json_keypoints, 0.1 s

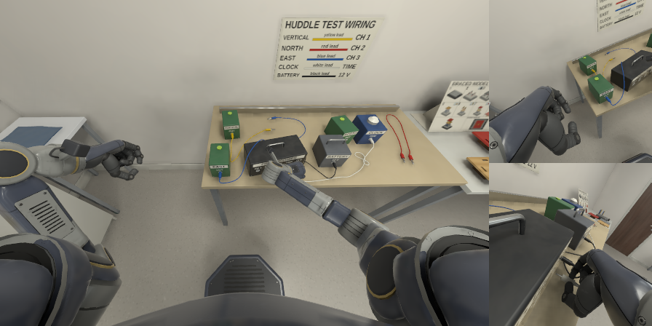R 525 -236 36, 31 -12 -94, 25 -95 20, 0, tips 19 35 106, 19 56 108, 7 45 62, -10 44 55, -22 42 50. L 373 298 307, 0 -34 -94, -100 0 0, 9, tips 18 -30 106, 18 -64 108, 6 -43 74, -10 -40 66, -22 -39 60. Base. Camera 106 -1 700, 58 -1 -81, -2 -100 0
{"right": {"points": [487.7, -222.0, 149.4, 522.7, -226.7, 34.3, 527.8, -245.9, 38.4], "thumb": [19.0, 35.1, 106.3], "index": [18.6, 55.6, 107.9], "middle": [6.6, 45.2, 61.8], "ring": [-9.8, 43.6, 55.2], "little": [-22.3, 41.8, 50.4]}, "left": {"points": [373.1, 339.2, 420.1, 358.6, 298.0, 307.4, 387.6, 298.0, 307.4], "thumb": [17.8, -29.7, 106.2], "index": [17.5, -64.0, 108.2], "middle": [6.4, -43.3, 73.9], "ring": [-9.9, -40.4, 66.0], "little": [-21.5, -39.2, 59.5]}, "base": [0.0, 0.0, 0.000]}

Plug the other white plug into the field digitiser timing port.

{"right": {"points": [491.7, -220.6, 148.8, 526.8, -225.4, 33.7, 531.8, -244.3, 37.8], "thumb": [19.8, 43.0, 102.4], "index": [20.3, 47.6, 102.8], "middle": [6.6, 45.2, 61.7], "ring": [-9.9, 43.7, 54.9], "little": [-22.0, 41.8, 50.5]}, "left": {"points": [373.0, 339.4, 420.1, 358.5, 298.1, 307.5, 387.5, 298.2, 307.5], "index": [17.4, -63.7, 108.1], "middle": [6.4, -43.8, 73.5], "ring": [-9.9, -40.0, 65.9], "little": [-21.2, -38.8, 58.9]}}
